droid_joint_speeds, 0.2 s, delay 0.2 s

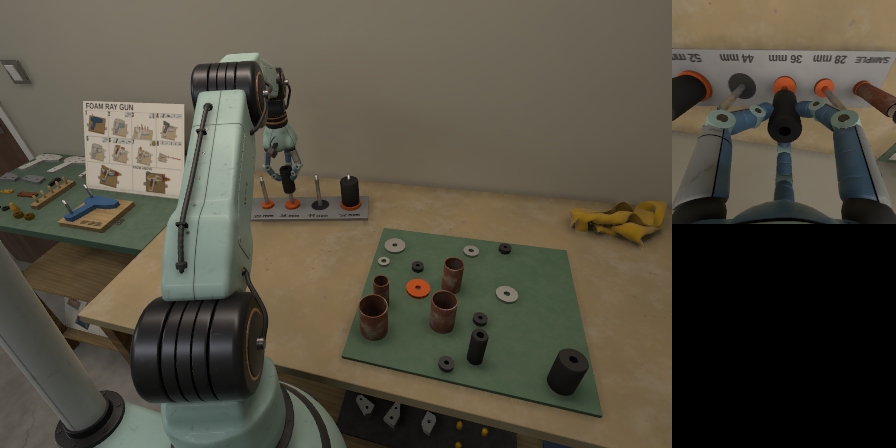R joints -18 52 54 -2 68 -53, 624 207 123, 0 0 -100, 30 95 0, 29, tips 0 -22 146, 21 11 146, -19 11 146. Torso joints 300. Base. Camera -204 -253 664, 73 29 -62, 30 -95 -9

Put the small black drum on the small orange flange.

[0.01, 0.07, 0.03, 0.00, -0.10, 0.00, 0.91, 0.000, 0.000, 0.000, 0.000, 0.000, 0.000, 0.000, 0.000, 0.000, 0.000, 0.000, 0.000, 0.00]
